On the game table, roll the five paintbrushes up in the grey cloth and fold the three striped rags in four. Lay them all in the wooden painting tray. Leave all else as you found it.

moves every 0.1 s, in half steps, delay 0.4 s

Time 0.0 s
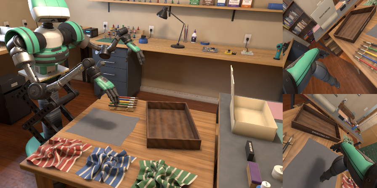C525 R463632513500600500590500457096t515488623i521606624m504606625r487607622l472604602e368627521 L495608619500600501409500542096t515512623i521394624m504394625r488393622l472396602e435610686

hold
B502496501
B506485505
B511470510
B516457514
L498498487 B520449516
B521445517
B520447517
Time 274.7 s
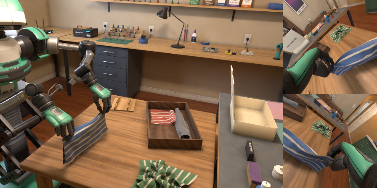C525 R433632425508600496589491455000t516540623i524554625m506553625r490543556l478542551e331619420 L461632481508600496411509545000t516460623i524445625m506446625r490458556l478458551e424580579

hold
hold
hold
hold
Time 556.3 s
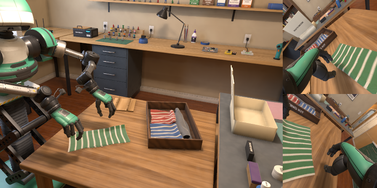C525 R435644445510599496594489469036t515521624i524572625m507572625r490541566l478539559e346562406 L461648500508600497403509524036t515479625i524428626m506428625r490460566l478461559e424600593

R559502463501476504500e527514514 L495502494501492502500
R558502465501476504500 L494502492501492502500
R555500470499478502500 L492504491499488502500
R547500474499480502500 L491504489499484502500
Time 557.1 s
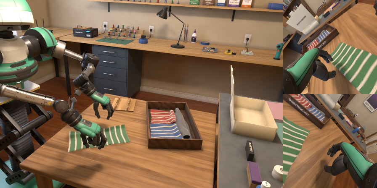C525 R459645431504600500600496503036t515521624i524572625m507572625r490541566l478539559e356565411 L459649497506600498401506510036t515479625i524428626m506428625r490460566l478461559e425603586

R516506501500490500500 L487510486501480502500
R513508504499490502500 L487512486501482502500
R512508510499490502500 L489514488501484502500
R512510516500488500500 L491516489499486502500
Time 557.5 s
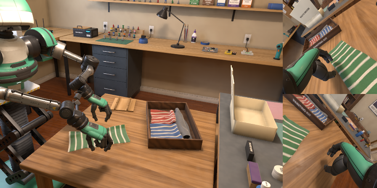C525 R465646429503600500599497512036t515521624i524572625m507572625r490541566l478539559e361571414 L456651493503600499400503494036t515479625i524428626m506428625r490460566l478461559e426604579

R509512519500488500500 L492516491499486502500
R507512519500490500500 L492514493500488500500
R506510516500492500500 L493512494500492500500
R504508514499494502500 L495510494500494500500
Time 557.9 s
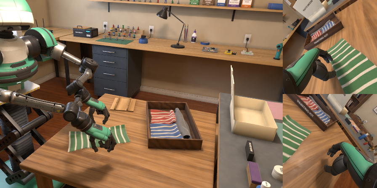C525 R467648429501600500598498519036t515521624i524572625m507572625r490541566l478539559e364575416 L454653491502600500402502482036t515479625i524428626m506428625r490460566l478461559e425606572

R502504507 L497506497
R501500502500498500500 L498502499
hold
hold
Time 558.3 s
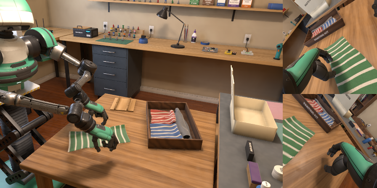C525 R469650433501600501596499527036t515521624i524572625m507572625r490541566l478539559e366578419 L452657489501600500404501473036t515479625i524428626m506428625r490460566l478461559e424608568

L500504500t500502500i500498500m500498500
L501510502t500508500i500492500m500492500
L501514502t500509500i500491500m500491500
L501514502
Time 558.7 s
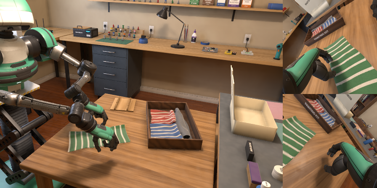C525 R470651434501600500596499528036t515521624i524572625m507572625r490541566l478539559e367579420 L452657489501600500404501472036t515479625i524428626m506428625r490460566l478461559e424609567

L500514500
L500512500
L500512500500502500500
L500514500
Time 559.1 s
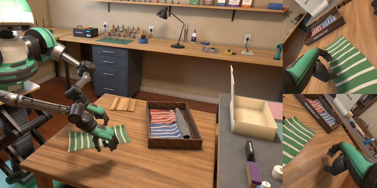C525 R470651434501600500596499528036t515521624i524572625m507572625r490541566l478539559e366579420 L452660489501600500404501472051t515486625i524420626m506420625r490460566l478461559e423610567

L501514502e500498500
L500514500
L500512500
L498512499
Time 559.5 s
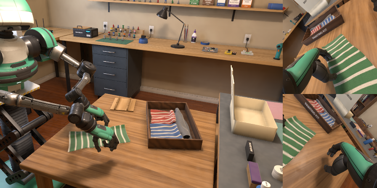C525 R470651434501600500596499528036t515521624i524572625m507572625r490541566l478539559e366579420 L452662489501600500404501473054t515488625i524419626m506419625r490460566l478461559e423611567

L500510500
L500508500
hold
hold
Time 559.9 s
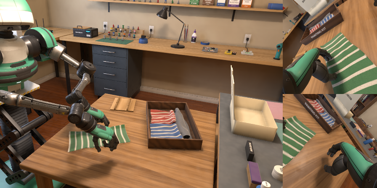C525 R470651434501600500596499528036t515521624i524572625m507572625r490541566l478539559e366579420 L453665489501600500404501473054t515488625i524419626m506419625r490460566l478461559e422611567

hold
Lt500492500i500506500m500505500
Lt500487500i500511500m500511500
Lt500486500i500512500m500512500
Lt500488500i500512500m500512500
Lt501496499i499503500m500501500
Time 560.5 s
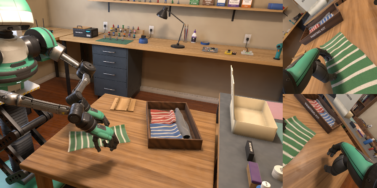C525 R470651434501600500596499528036t515521624i524572625m507572625r490541566l478539559e366579420 L453666489501600500404501473054t515488625i524419626m506419625r490460566l478461559e422611567

Lt501491498i499505499m500503499r500500497l500499498
Lt501490498i499505499m500504499l501500497
Lt501491498r500500497l501499497
Lr500500497l501499498
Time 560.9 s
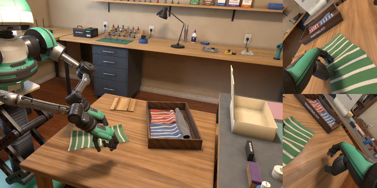C525 R469651434501600500596499528036t515521624i524572625m507572625r490541566l478539559e366579420 L452666489501600500404501473030t515476625i524431626m506431625r490460566l478461559e422611567

Lt500496499i500503499m500502499l501499498
Lr500500497l500500498
Ll500500498
Li500502500m500501500r500499497l500500498
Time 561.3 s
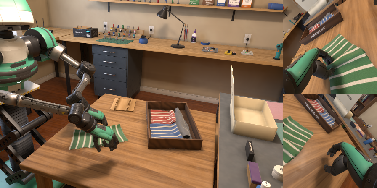C525 R470651434501600500596499528036t515521624i524572625m507572625r490541566l478539559e367579420 L453666489501600500404501473017t516468623i523436625m506436624r490460563l479461557e422611567

Lt500500501i500501500l500499498
Lt500502501m500500501
Lr500499500l500500501
Lt499503501r500500502
Li500500501r500500503l501501503
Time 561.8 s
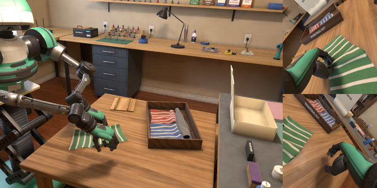C525 R470651434501600500596499528036t515521624i524572625m507572625r490541566l478539559e367579420 L453667489501600500404501473012t516464622i523438624m506438624r490460559l479460553e422611567

Lt499503501m500499501r500500503
Lr500500503l501501503
hold
Li500501500m500501500r500501502
Ll500500501
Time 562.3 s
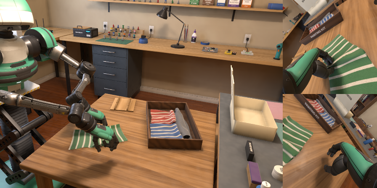C525 R470651434501600500596499528036t515521624i524572625m507572625r490541566l478539559e366579420 L453666489501600500404501473013t515466623i523438625m506438624r490459560l479460555e422611567

Lt500497499i500503499m500502499
Lt501491497i500506498m500505498r500500499l500500499
Lt501484495i499508497m499507497r500500497l500500498
Li499507498m499506498
Lr500500497l501499498
Lt502491497i499506499m500504499r500500497l501499498
Lt502490496i499506498m500505498l501499498
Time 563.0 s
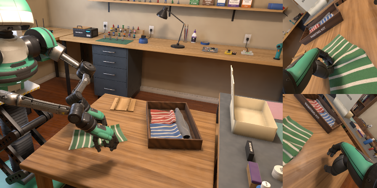C525 R470651434501600500596499528036t515521624i524572625m507572625r490541566l478539559e366579420 L453667489501600500404501473006t516462622i523442624m506441624r490460563l479461557e422611567

L499500502r500499497l500500498
Lt501489496i499507498m500505498l500500498
Ll500499498
L500500500r499499499l500499499
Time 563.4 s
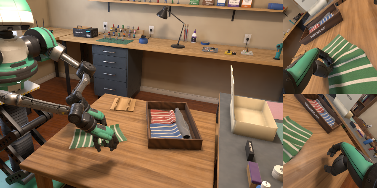C525 R470651434501600500596499528036t515521624i524572625m507572625r490541566l478539559e366579420 L453667489501600500404501473001t515459622i523443624m506443623r490460560l479460554e422611567

Lm500506498
L500500500t501488496r499499499
Lr500498499
Li499508497m499506497
Lm499507497
hold
Rt500497500i500504500m500503500
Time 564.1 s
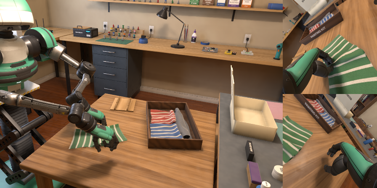C525 R470651434501600500596499528036t515521624i524572625m507572625r490541566l478539559e367579420 L453666489501600500404501473000t516459622i523444625m506443624r490458556l478459551e422611567

R499500504t500496500i500505500m500505500 L500500500501500496500t501487495
R496500507500502500500 L498500499501500490500
R493500508 L496498501501500482500
R493498510500502500500e497484495 L496498501503502476500
R492498512500502500500 L496498501503502474500
R492500514500504500500 L496498499503502474500
R490500520 L496498499502500473500
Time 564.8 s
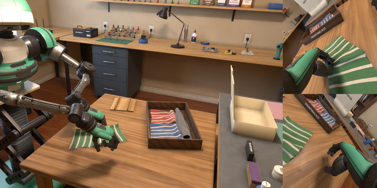C525 R469651435501600500596499528043t515518624i524576625m507576625r490541566l478539559e366579420 L453666489503600501404503473000t515459623i524444625m506444624r490457556l478459551e422611567

R488502526500502500500 L496500499502500473500m500507497
R486504535 L496500501503502474500e498498487
R485506544 L496500501503502476500
R483506551 L498498501503500482500
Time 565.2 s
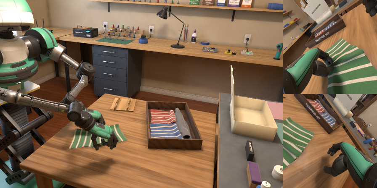C525 R468651437501600500596499526045t515517624i524577625m507577625r490541566l478539559e366576419 L452666489519598503405519475000t515458622i524444625m506444624r490457556l478459551e422613566

R482508553 L498500501502500486500
R482510553 L498500499501500490500
R483512551 L498500499502500492500
R484510549e513482514 L500500500502500494500
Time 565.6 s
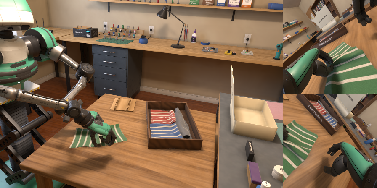C525 R465652444501600500597499525045t515517624i524577625m507577625r490541566l478539559e366573418 L452665489540592504411539476000t515458622i524444625m506444624r490457556l478459551e421613563

R485512546
R488510540 L500500500501500498500
R488510534
R491508524
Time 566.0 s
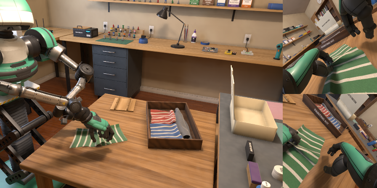C525 R461654455501600500597499525045t515517624i524577625m507577625r490541566l478539559e367570420 L452665489547588506415547477000t515458622i524444625m506444624r490457556l478459551e420614562

R492506519
R497504512
hold
hold
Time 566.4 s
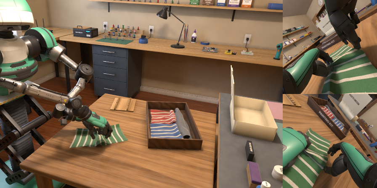C525 R459656464501600500597499525045t515517624i524577625m507577625r490541566l478539559e369568422 L452665489549587506416549477000t515458622i524444625m506444624r490457556l478459551e420614561

hold
hold
hold
R500498500
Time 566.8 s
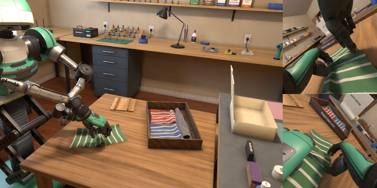C525 R458657466501600500597499525045t515517624i524577625m507577625r490541566l478539559e370568423 L452665489548587506416549477000t515458622i524444625m506444624r490457556l478459551e420614561

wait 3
R499508502500502500500
R497516503
R497522503500502500500
R498522501
R498522501500502500500
R498520501
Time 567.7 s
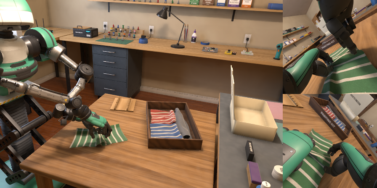C525 R458657466501600500597499524045t515517624i524577625m507577625r490541566l478539559e370568423 L452665489548587506416549477000t515458622i524444625m506444624r490457556l478459551e420614561

R499518502e505506506
R499516502
R502512501
R500508500e497516497
